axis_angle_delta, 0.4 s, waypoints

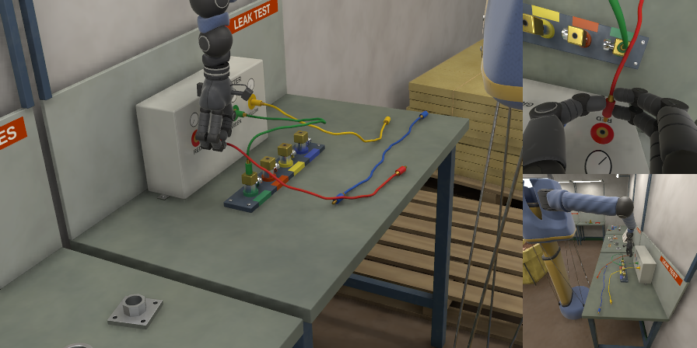R 783 -161 130, 8 -2 -100, 6 100 -2, 8, tips 0 -17 158, 15 14 159, -15 14 160. Base. Camera 141 1365 852, 30 -85 -44, -95 -30 -7

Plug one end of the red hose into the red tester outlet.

position: 0.2 0.0 0.1; gripper: 0.0; thumb: 0.0 1.1 -0.6; index: 0.0 -0.9 -0.4; middle: 0.0 -1.0 -0.5
base: 0.0 0.0 0.0
